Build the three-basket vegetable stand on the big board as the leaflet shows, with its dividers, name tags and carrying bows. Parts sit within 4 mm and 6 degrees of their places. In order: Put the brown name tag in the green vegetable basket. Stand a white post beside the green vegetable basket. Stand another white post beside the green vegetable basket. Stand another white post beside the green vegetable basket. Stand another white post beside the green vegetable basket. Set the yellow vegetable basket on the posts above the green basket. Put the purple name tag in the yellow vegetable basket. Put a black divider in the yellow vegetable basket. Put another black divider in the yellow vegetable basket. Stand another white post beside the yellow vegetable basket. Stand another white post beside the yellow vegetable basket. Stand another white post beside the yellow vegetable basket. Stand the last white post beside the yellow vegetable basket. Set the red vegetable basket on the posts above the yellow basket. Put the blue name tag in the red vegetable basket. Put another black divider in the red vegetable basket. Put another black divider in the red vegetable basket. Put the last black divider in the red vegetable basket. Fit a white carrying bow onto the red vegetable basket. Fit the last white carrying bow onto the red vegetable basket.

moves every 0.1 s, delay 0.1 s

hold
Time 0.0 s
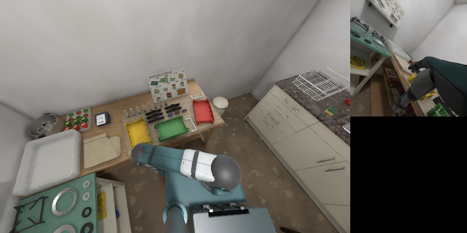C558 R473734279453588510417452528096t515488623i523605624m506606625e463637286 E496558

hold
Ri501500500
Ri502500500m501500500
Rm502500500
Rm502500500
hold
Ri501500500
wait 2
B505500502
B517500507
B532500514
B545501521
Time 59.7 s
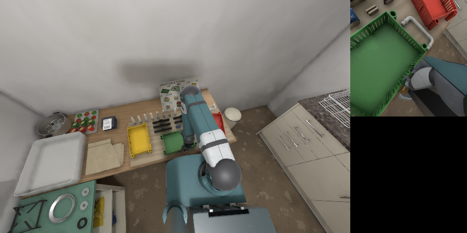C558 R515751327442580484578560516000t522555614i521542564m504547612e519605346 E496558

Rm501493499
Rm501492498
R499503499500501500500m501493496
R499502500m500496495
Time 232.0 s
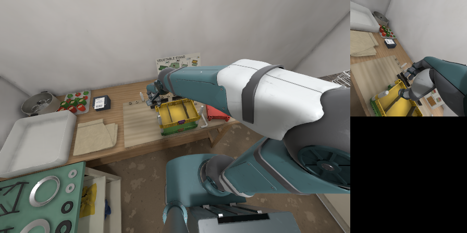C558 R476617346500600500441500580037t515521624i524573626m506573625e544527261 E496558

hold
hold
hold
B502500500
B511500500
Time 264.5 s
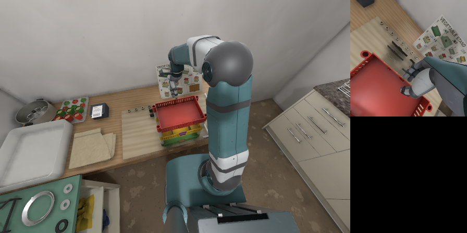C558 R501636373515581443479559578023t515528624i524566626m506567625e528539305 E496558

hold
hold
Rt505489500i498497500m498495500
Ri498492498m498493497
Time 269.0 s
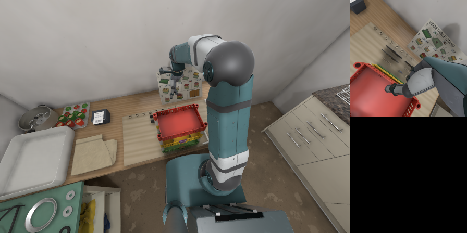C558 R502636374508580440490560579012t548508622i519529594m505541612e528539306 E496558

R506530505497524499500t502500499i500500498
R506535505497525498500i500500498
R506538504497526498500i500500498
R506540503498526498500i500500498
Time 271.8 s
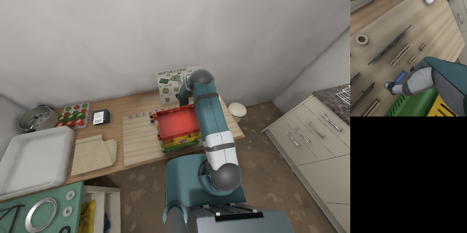C558 R509712380445577469580560507008t554514619i519533576m505541612e526581341 E496558

Rt500512499i500501498
Rt499512499i500501498
Rt499512499i500501498
Rt499512498
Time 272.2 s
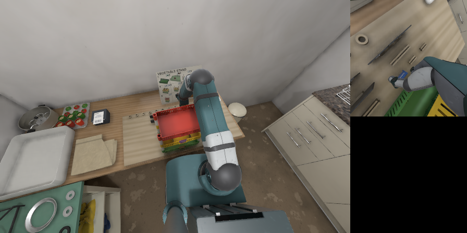C558 R509712380445577469580560507000t554532619i519534573m505541612e526581341 E496558

Rt498512498i500501498
Rt497511498
Rt495508499i501501498
Rt495504500i501501498
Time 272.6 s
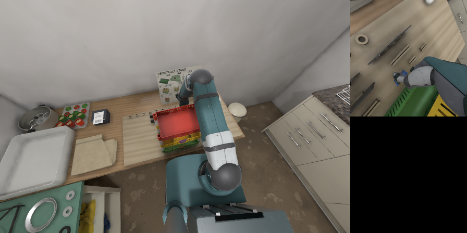C558 R509712380445577469580560507000t552544617i519535571m505541612e526581341 E496558

hold
R500501500t498503499i500503497
R501507501
R501514502i500503497
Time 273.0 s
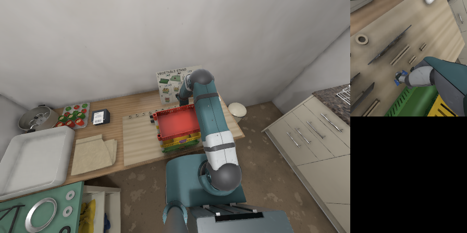C558 R509712380445577469580560507000t547549616i520538567m505541612e526582342 E496558

R500517501t499502499i500503497
R500517500
R500515500
R500513499t500501499
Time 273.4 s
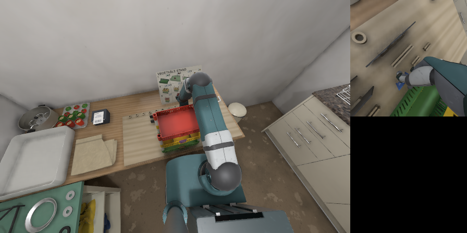C558 R509720381445577468580560507000t546552615i520541564m505541612e526588344 E496558

R500508500
hold
hold
Rt498501500m500501500
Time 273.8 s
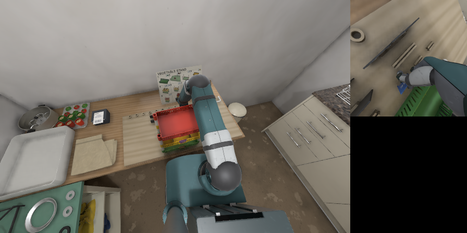C558 R509722381445577469580560507000t546552614i520541564m505541612e525589344 E496558

Rt488501502m500502501
hold
Rt489500501
Rt491501501m500499500
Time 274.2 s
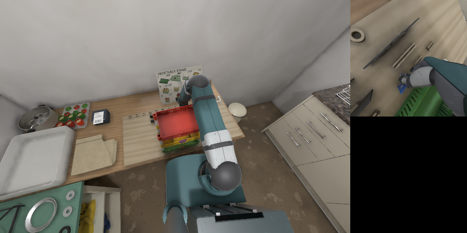C558 R509722381445577469580560507000t535553616i520541564m505543612e525589344 E496558

Rt492501500
Rt493501500
Rt493501499
Rt494501499
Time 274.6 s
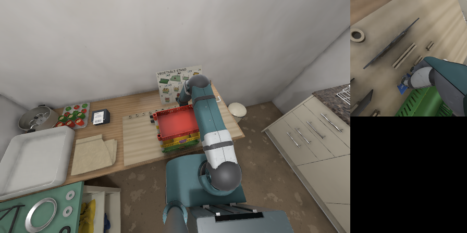C558 R509722381445577469580560507000t526554616i520541564m505542612e525589344 E496558

Rt495500500
Rt497496501m500500499
Rt499492502
Rt499490503m500499499
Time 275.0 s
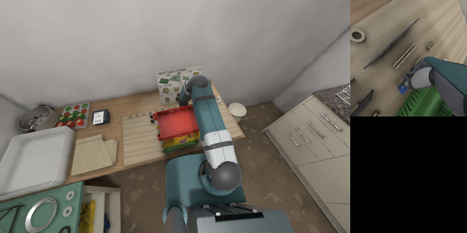C558 R509722381445577469580560507000t523553616i520541564m505541612e525589344 E496558

Rt498490502
Rt498494501
Rt499500500m500501501
hold
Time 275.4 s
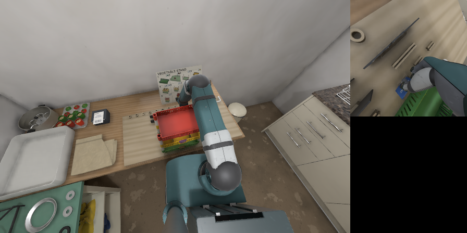C558 R509722381445577469580560507000t523544618i520541564m505540611e525589344 E496558

R500499500
R500494500
R500489500
R500485500
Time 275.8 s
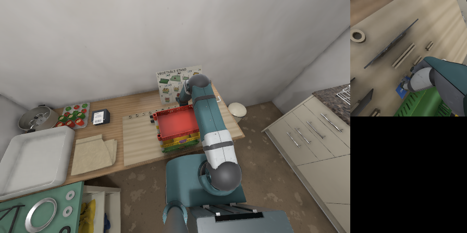C558 R509721381445577469580560507000t523546618i520541564m505541612e525589344 E496558

R500485500t498503499
R500490500
Rt498505499
Rt498506498
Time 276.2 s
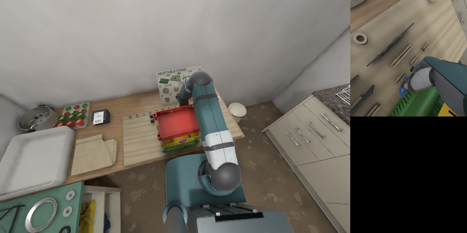C558 R509716381445577469580560507000t522547618i520541564m505542612e526584343 E496558

Rt498507497m500499499
Rt497507497m500498498
Rm500497498
Rm501496498
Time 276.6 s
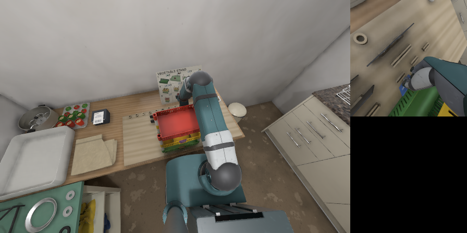C558 R509716381445577469580560507000t521553616i520541564m505542612e526584343 E496558

hold
R500498500
R500488500
R500476499501500500500
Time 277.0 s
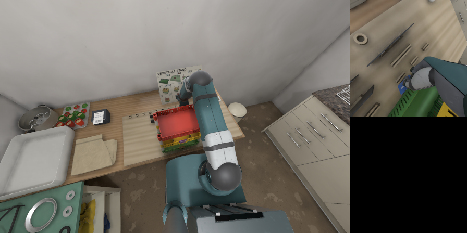C558 R509715381445577469580560507000t521554616i520541564m505541612e526584342 E496558

R499462499502500500500
R498452499502500500500
R498448499502500500500
R498448498503500500500
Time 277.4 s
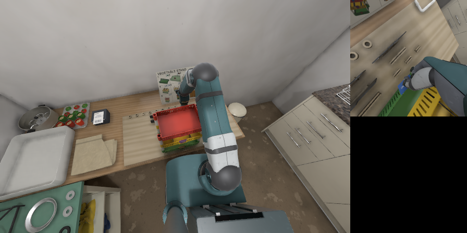C558 R508695381444578472580560509000t521554616i520541564m505541612e527567335 E496558

R497448498503500501500
R497447497503500501500
R497447496504501501500
R498447495504501501500
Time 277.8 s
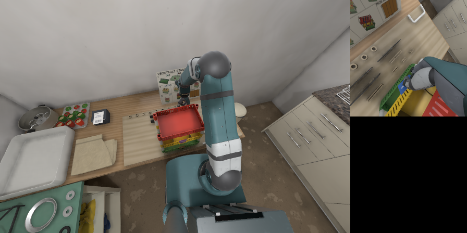C558 R507672379443579477579560512000t521554616i520541564m505541612e529551322 E496558

R499448493504501501500
R500449489503501501500
R501452481503502501500
R503456474504502501500
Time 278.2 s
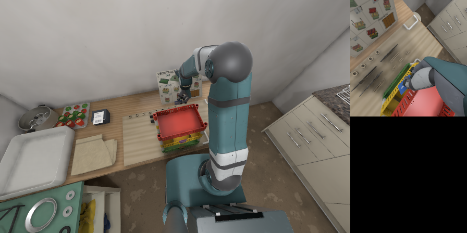C558 R507652376442580483579560514000t521554616i520541564m505541612e531541310 E496558

R505467463503502501500
R507478455502502501500
R509489451502501501500
R509496449502500500500
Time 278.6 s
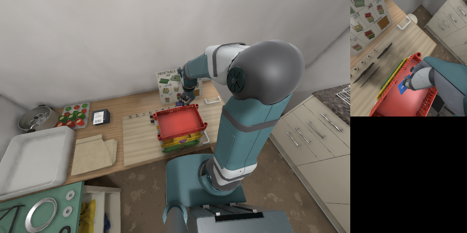C558 R509639356441580490578560515000t521554616i520541564m505541612e537529283 E496558

R509501448501500500500
R509503451501500500500
R508503461
R506503471500500500500
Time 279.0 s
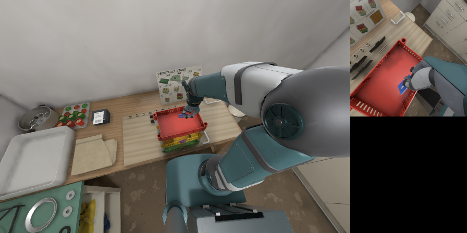C558 R513640338440580492578560516000t521554616i520541564m505541612e541527268 E496558

R503502485
hold
hold
hold
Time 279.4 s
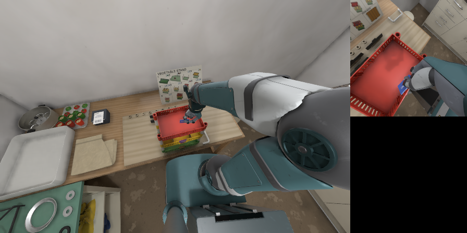C558 R514640332440580492578560516000t521554616i520541564m505541612e543527260 E496558

B499500500
B490500500
B477500500
B467500500
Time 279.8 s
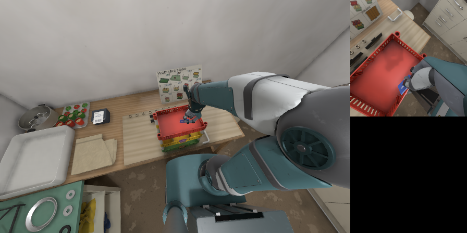C558 R514641332440580492578560516000t521554616i520541564m505541612e543527260 E496558

B468500500
B480500499
hold
hold
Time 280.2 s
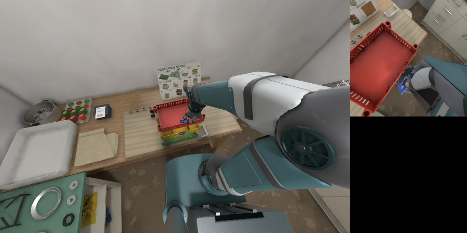C558 R514640332440580492578560516000t521554616i520541564m505541612e543527261 E496558

hold
hold
hold
hold
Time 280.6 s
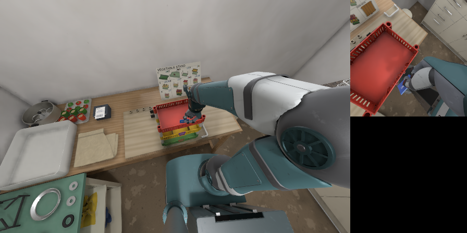C558 R514640332440580492578560516000t521554616i520541564m505541612e543527261 E496558

hold
R500502500499498500500
R500503499499495499500
R499504500498494499500
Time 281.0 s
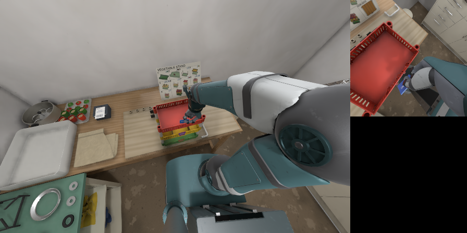C558 R514641332440580490578560517000t521554616i520541564m505541612e542527262 E496558

R499505500498493499500
R499505499498493499500
R499505499498493500500
R499505500498494500500
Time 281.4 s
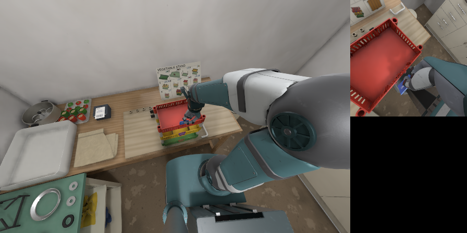C558 R513643331443580480576560524000t521554616i520541564m505541612e541527266 E496558

R500507501499495500500
R500510501499497500500
R500512501
R500508501
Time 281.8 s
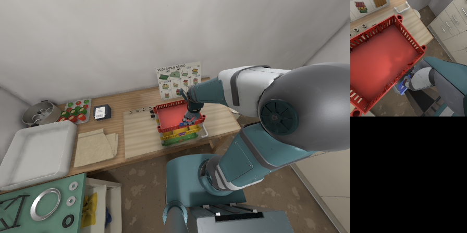C558 R513647332444580476575560527000t521554616i520541564m505541612e540527270 E496558

R500503500
hold
hold
hold
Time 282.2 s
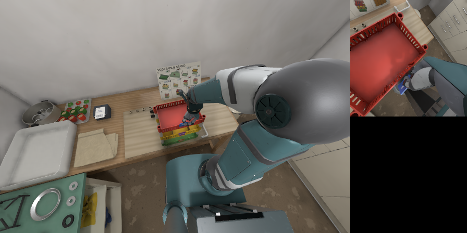C558 R513648332444580477575560527000t521554616i520541564m505541612e539527272 E496558

R500501503
R500501505
R500501505
R500502505
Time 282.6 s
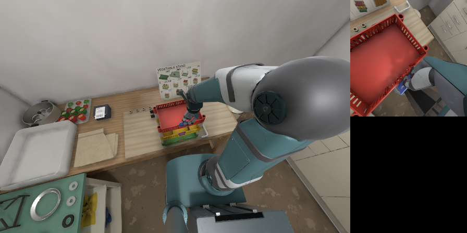C558 R513648333444580476575560527000t521554616i520541564m505541612e539527273 E496558

R500502503501500500500
R500503501
R500503500
R500504500
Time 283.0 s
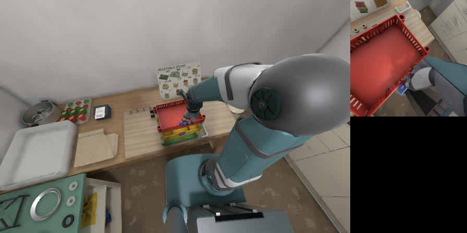C558 R513650334444580477575560527000t521554616i520541564m505541612e539527274 E496558

hold
R500501499
R499500499
R498500499
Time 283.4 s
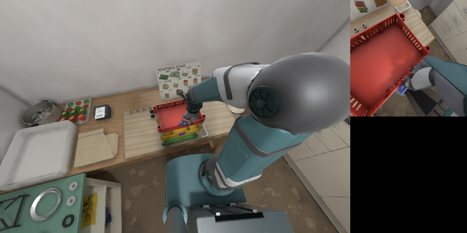C558 R513650334444580477575560527000t521554615i520541564m505540612e539528275 E496558

R498500499
hold
R499500500
R499500501
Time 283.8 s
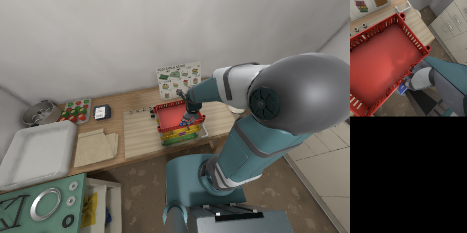C558 R512650333444580477575560527000t521554615i520541564m505540612e538527275 E496558

R499501502
R500502501499500500500
R501502500
R501502500499500500500
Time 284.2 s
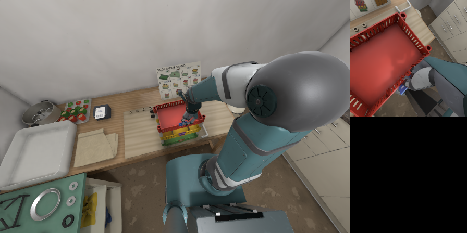C558 R512651334444580476575560527000t521554615i520541564m505540612e538528276 E496558

hold
hold
hold
R500501500499500500500
R500502501498500499500
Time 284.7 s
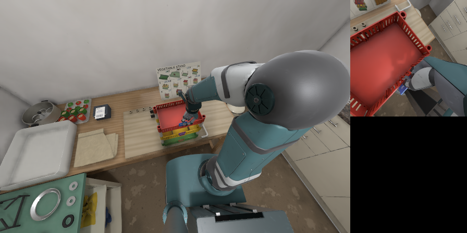C558 R512651334445580476575560527000t521554615i520541564m505540612e538528277 E496558

R501503501497500499500
R501503501
R500503501498500500500m500502500
Rm500503500
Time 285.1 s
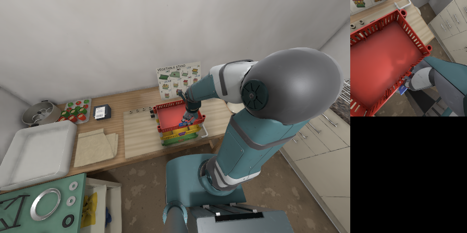C558 R513652334445579474576561525000t521553616i520541564m505540612e537528279 E496558

hold
R500503500500500500500m500502500
R500503500m500499500
Rm500497500
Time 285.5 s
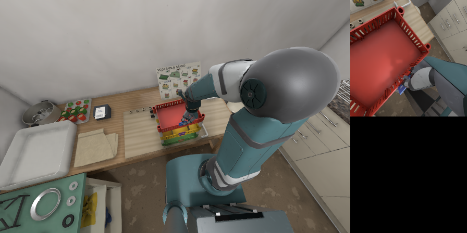C558 R513652334445579473576561524000t523553616i520541564m505543612e537528280 E496558

hold
hold
R500501499m500500499
hold
R500500500m500499498
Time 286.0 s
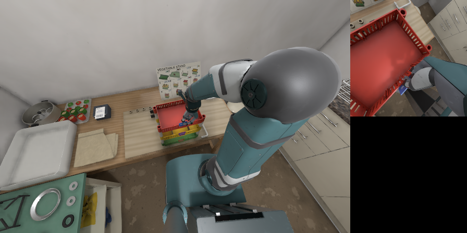C558 R513652334445579473576561524000t521554616i520541564m505542612e537528279 E496558

hold
R500501500m500498498
Rm500497498
Rt503502499m500496498
Rt507501499
Rt507501499m500496498
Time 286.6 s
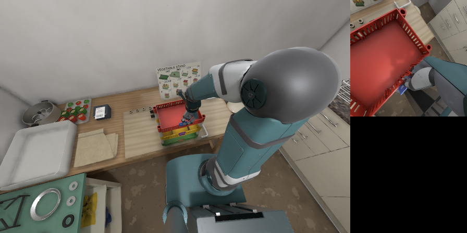C558 R513652334445579473576561524000t524554615i520541564m505540611e537528279 E496558

Rt507501499m500498499
Rt506501499m500501501
Rt506500500m500503502
Rt505500499m500504502
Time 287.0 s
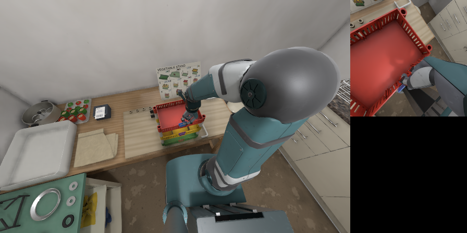C558 R513652334445579473576561524000t533555614i520541564m505539611e537528279 E496558

Rt505500499m500502501
Rt504500499
Rt504500500
Rt504500500
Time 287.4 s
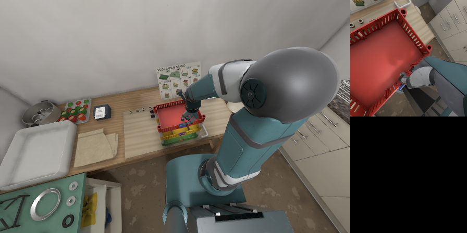C558 R513652334445579473576561524000t538555614i520541564m505542612e537528279 E496558

hold
Rt502500499
R500498500
R500491498
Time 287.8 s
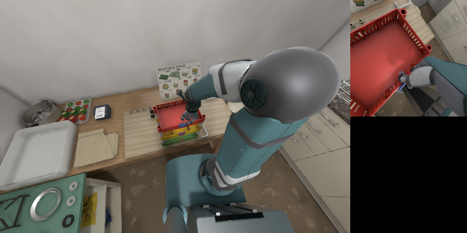C558 R513652334445579473576561524000t541555613i520541564m505542612e537528279 E496558

R501483497
R499476500
R496474507
R488478521499499500500
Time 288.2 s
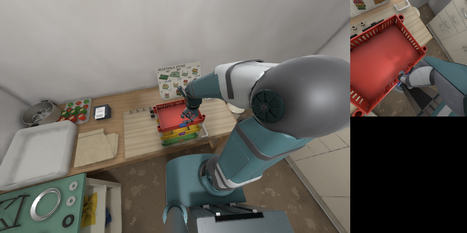C558 R512642335445579473576560524000t542555613i520541564m505542612e539527273 E496558

R481484535499498500500
R476492544498498499500
R474499546
R474504546
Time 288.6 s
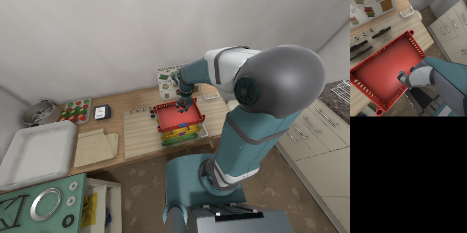C558 R504638349447579470576560525000t542555613i520541564m505542612e536529282 E496558

R474507546500500500500
R474511545
R474515545500501500500
R474521542
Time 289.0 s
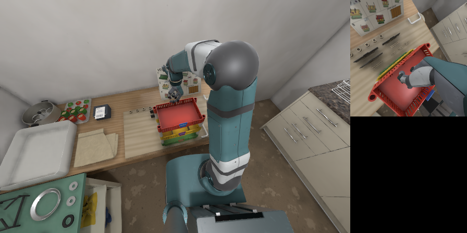C558 R492642369448579469576560524000t542555613i520541564m505542612e528536300 E496558

R475527538501502500500
R477534532501503500500
R480541526501503500500
R482546520502503500500
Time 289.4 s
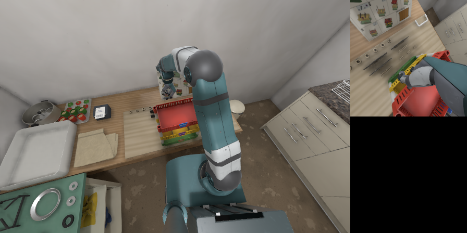C558 R481654384447580470577559522000t542555613i520541564m505542612e519549317 E496558

R484548516503503501500
R485550513503504501500
R486551512502504500500
R487551510502504500500
